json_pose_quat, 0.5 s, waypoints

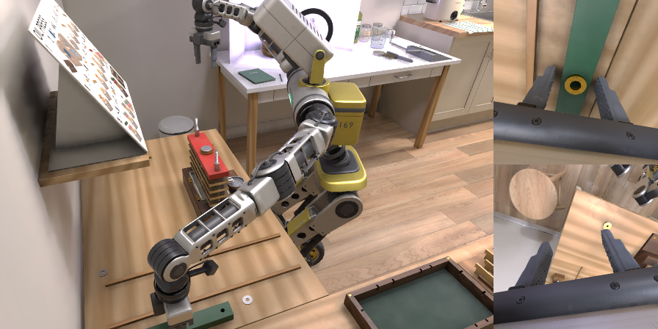R 421 -220 1098, 0 0 -100, -83 56 0, 67. L 397 688 819, 0 0 -100, -38 93 0, 54. Base. Camera 258 1127 1539, 0 -83 -56, -100 -1 2
{"right": {"position": [0.421, -0.220, 1.098], "rotation": [0.002, -0.466, 0.885, 0.001], "gripper": 0.067}, "left": {"position": [0.397, 0.688, 0.819], "rotation": [0.001, -0.194, 0.981, 0.000], "gripper": 0.054}, "base": [0.000, 0.000, 0.000]}

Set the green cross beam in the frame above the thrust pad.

{"right": {"position": [0.420, -0.221, 1.098], "rotation": [0.002, -0.462, 0.887, 0.001]}, "left": {"position": [0.397, 0.688, 0.817], "rotation": [0.003, -0.195, 0.981, -0.003], "gripper": 0.026}}
